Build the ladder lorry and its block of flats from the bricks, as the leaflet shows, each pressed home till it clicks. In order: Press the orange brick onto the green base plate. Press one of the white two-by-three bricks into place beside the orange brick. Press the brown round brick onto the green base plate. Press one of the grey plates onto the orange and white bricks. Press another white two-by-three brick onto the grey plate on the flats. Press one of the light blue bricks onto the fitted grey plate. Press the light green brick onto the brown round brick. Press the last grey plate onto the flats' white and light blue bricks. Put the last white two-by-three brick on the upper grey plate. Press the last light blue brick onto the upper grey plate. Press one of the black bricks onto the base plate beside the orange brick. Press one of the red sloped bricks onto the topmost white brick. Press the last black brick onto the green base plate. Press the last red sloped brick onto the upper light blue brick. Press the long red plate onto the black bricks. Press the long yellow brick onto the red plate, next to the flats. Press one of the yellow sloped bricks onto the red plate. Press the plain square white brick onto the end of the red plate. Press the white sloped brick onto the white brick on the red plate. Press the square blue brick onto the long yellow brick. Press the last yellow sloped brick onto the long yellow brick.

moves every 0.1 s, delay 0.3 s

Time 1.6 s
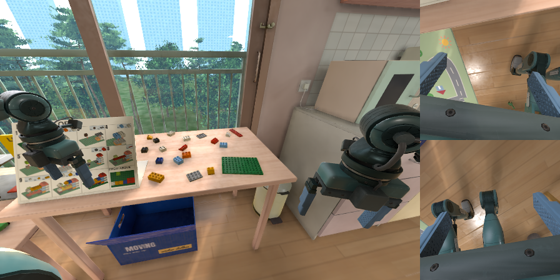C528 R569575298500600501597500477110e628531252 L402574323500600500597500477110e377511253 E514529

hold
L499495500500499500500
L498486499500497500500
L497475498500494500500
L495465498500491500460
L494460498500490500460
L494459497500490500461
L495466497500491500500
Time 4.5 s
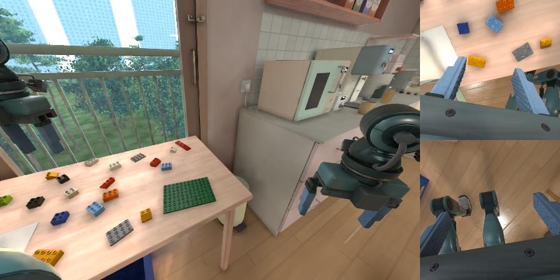C529 R569575298500600501597500477110e628531252 L398547321500600500600500500062e382501248 E514529

hold
hold
hold
hold
hold
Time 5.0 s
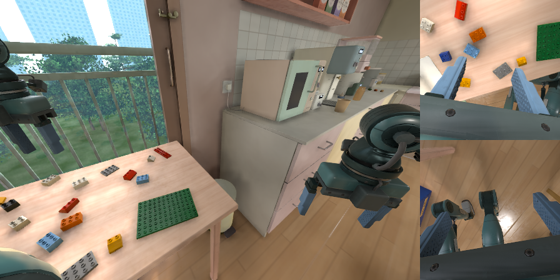C529 R569575298500600501597500477110e628531252 L398547321500600500600500500062e382501249 E514529

hold
L499508499500497500500
L497518499500494500500
L496529498500490500500
L494536497500488500500
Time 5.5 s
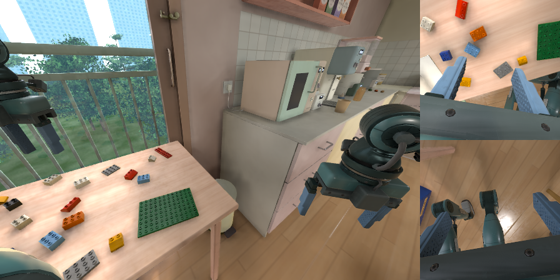C528 R569575298500600501597500477110e628531252 L398548321500600500600500501062e382501248 E514529

L493543496500485500500
L492548496500483500500e497505498
L493549496500483500500e498503501
L493549496500483500500e498504503
L492550496500483500500e497506506
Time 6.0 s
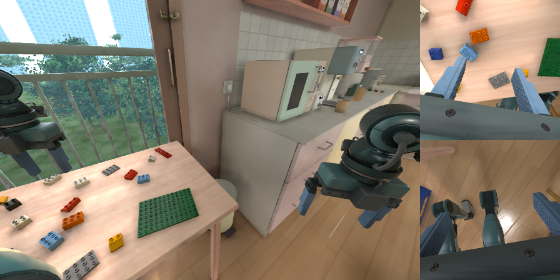C528 R569574298500600501597500477110e628531252 L395565320500600500598500521062e380505247 E514529

L492550496500483500500
L493545496500485500500
L494539496500487500500
L496529498501490500500
L497522498501492500500
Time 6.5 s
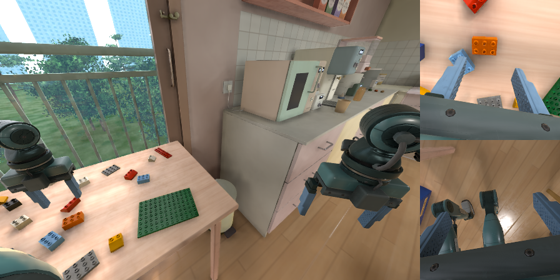C528 R569574298500600501597500477110e628531252 L391593317500600500585500552062e378509251 E514529

L498514499500496500500
L499507499500498500500
L500502500
L500500500
hold
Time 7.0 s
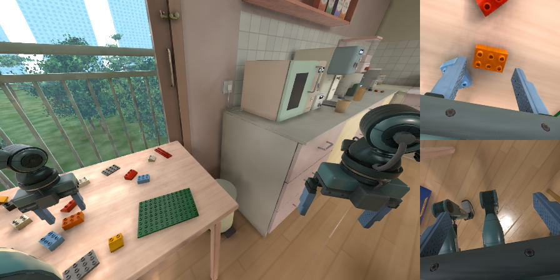C528 R569575298500600501597500477110e628531252 L389603317500600500578500562062e377511253 E514529

hold
L499504500
L499509500
L499513500
L500515501
L500514500
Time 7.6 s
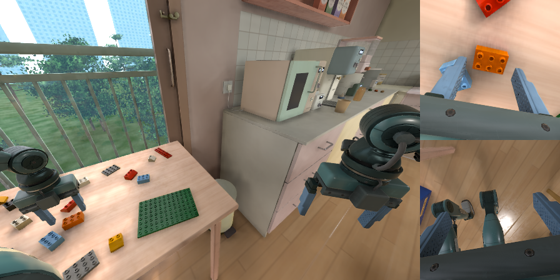C528 R569575298500600501597500477110e628531252 L389605317500600500578500562062e377512253 E514529

L500511500
L500507500
L500505500
hold
hold
